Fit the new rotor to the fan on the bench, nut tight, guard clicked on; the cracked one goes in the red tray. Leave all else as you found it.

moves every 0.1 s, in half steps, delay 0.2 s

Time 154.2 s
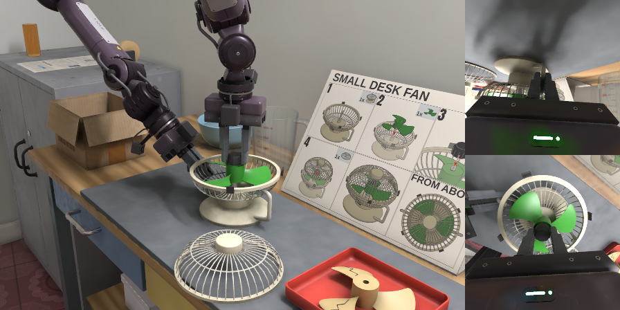C522 R502593469500600500588500453029e488492403 L488610488567571477532501595008e396513543

R499500496500618500500
R499500496500618500500e501520503
R499500496500620500500e500506506
R499500496500618500500e499498508
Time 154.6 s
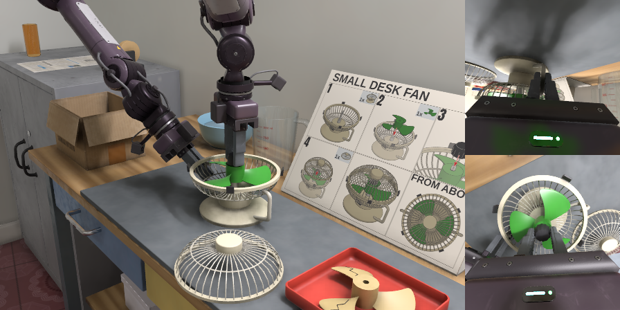C522 R501593470500600500518500402029e489498401 L488610488567571477532501595008e396513543

R499500496498618499500e495502509
R498500493500618500500e501504504
R498498493500618500500e499504502
R498500493499618502500e498504506
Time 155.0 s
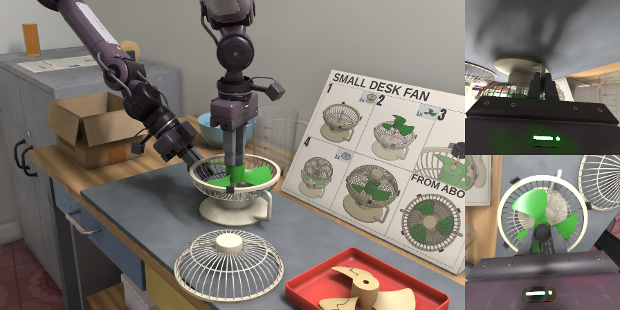C522 R501594470500600500434500425029e489498401 L488610488567571477532501595008e396513543

R498500495499618502500e497504508
R498500495499618502500e499502508
R498500495499618502500e497504508
R496500494499618502500e496502505
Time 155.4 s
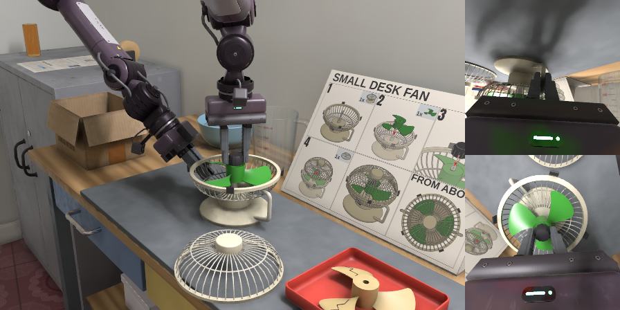C522 R502594470500600501400500505029e489498401 L488610488567571477532501595008e396513543

R496500494499614502500
R496500494499598502500
R496500494499578502500e497518501
R496500494500562500500
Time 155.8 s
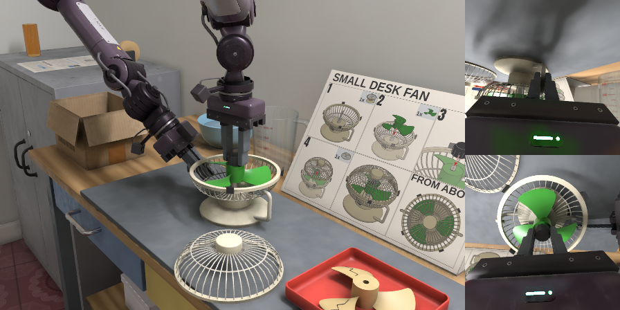C522 R502594470501600500446500584029e489500400 L488610488567571477532501595008e396513543

R496500494500548500500
R495500496501528503500
hold
R495500496500502500500
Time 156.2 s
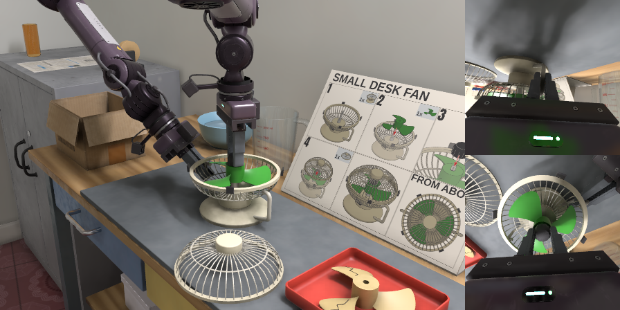C522 R502594469501600500479500598029e489502400 L488610488567571477532501595008e396513543

hold
hold
R497500497501522503500
R497500497501542503500e497530497
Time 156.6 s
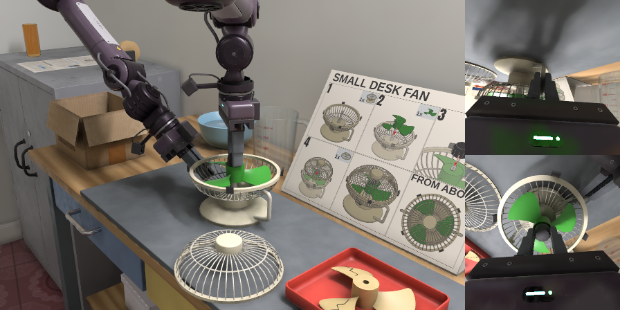C522 R502594469501600500480500598029e489502400 L488610488567571477532501595008e396513543

R495500496500532500500
hold
hold
R499498496500502500511
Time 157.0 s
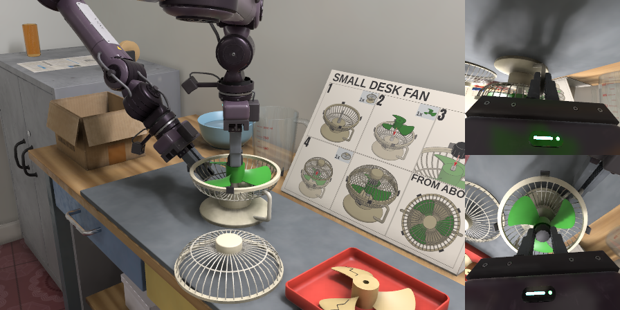C522 R502594469500600500500500600028e489506399 L488610488567571476532501595008e396513543

R499498496500494500500e497510503
R498498495500454500500e498502506
R499498497500408500500e499466515
R498498499500386500500e497440520
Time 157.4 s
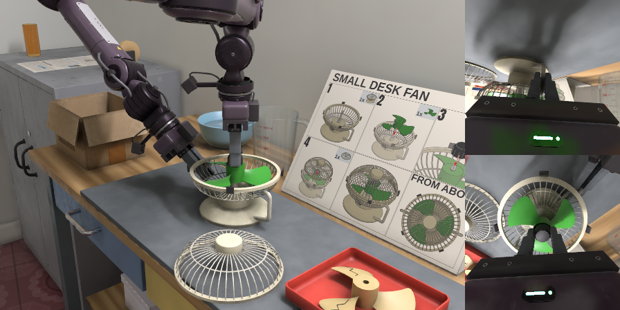C522 R501594469500600500493500600035e489507399 L488610488567571477532501595008e396513543

R499498497500390500460
R499498497500432500500
R499498497502484501500
R499498497500544500500
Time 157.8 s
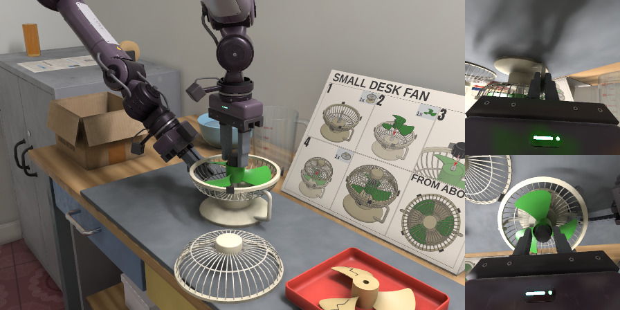C522 R502594469500600500425500567039e489498401 L488610488567571477532501595008e396513543

R497498497500590500500e499518502
R499500497500596500500
R499500497502580501500
R497500497502564501500
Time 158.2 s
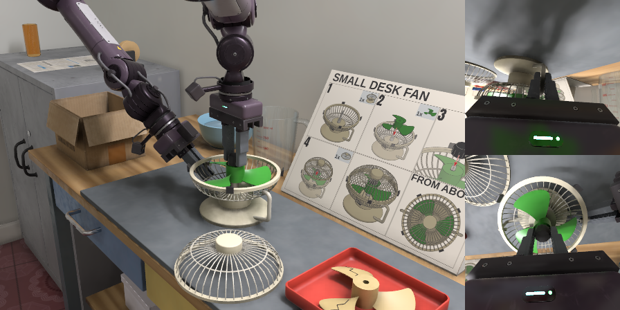C522 R502594469500600500456500590029e489500401 L488610488567571476532501595008e396513543

R497498497500554500500e497534497
R499498497500532500500e496538501
R499498497500512500500
hold
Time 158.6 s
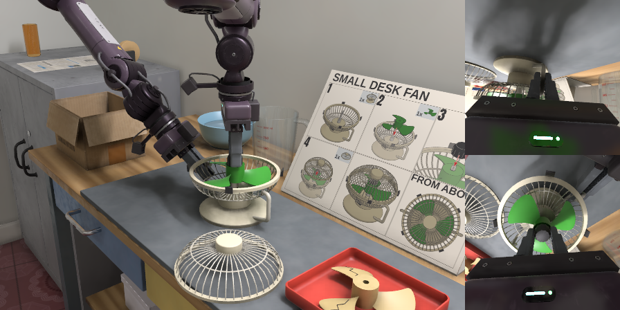C522 R501594469500600500498500600029e489507399 L488610488566571476532501595008e396513543

hold
R499498497500502500540
hold
hold
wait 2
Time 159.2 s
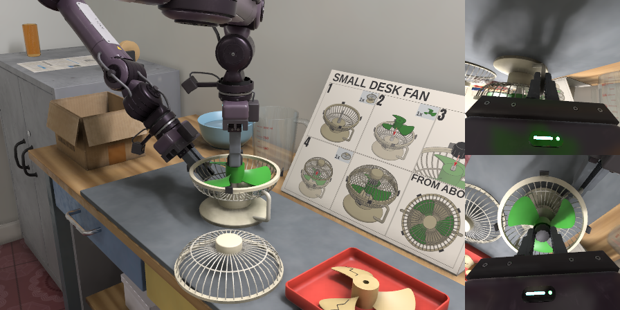C522 R501594469500600500500500600028e489507399 L488610488567571477532501595008e396513543

hold
hold
hold
R499492497
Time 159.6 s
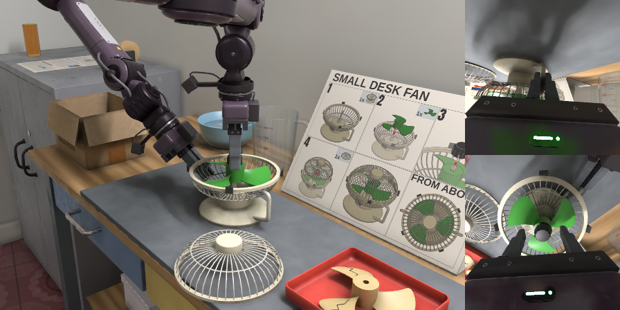C522 R502594469500600500501500600068e489507399 L488610488567571477532501595008e396513543

R499476497
R498462482500492500500
R496456456502478501500e518470455
R495462428502470501500e523450434
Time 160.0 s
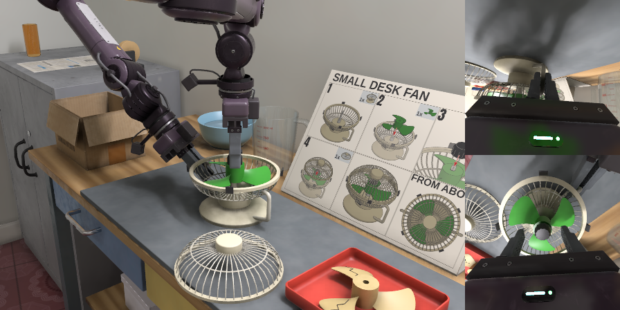C522 R502590469500600500500500600068e490505398 L488610488567571477532501595008e396513543

R494476409500468500500e519438422
R493492400500466500500e512442417
R493504398500466500500e506466415 Le505504498
R495512399500468500500e499488417
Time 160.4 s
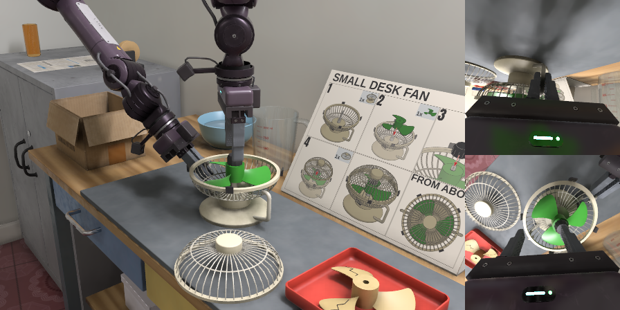C522 R501584453500600500477500597068e494493380 L488610488567571477532501595008e396513543

R494518401499468502500
R494524407500468500500
R494538415500468500500
R496544433500468500500
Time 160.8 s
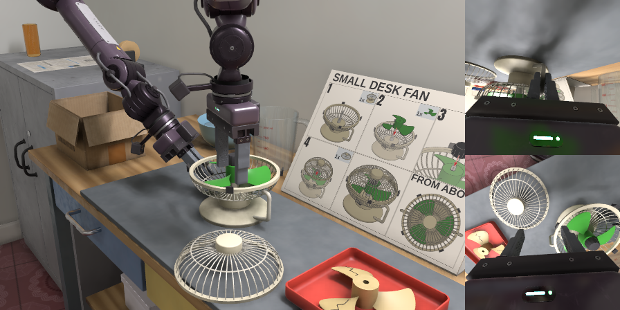C522 R500587432500600501454499589068e493492360 L488610488567571477532501595008e395513543

R497542453498468499500
R497530473498474499500
R498514489
R498502495500498500500
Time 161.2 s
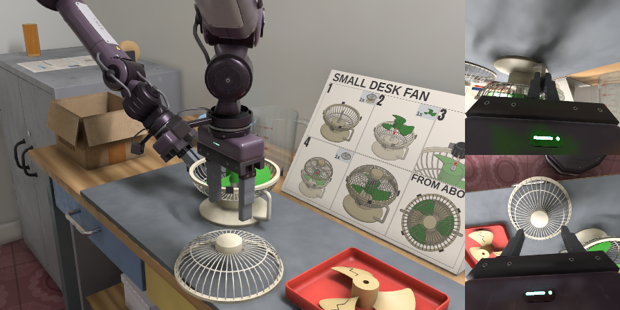C522 R499597419500600500432500574068e491495352 L488610488567571477532501595008e395513543

R498498499
hold
hold
R498516499
R499532497
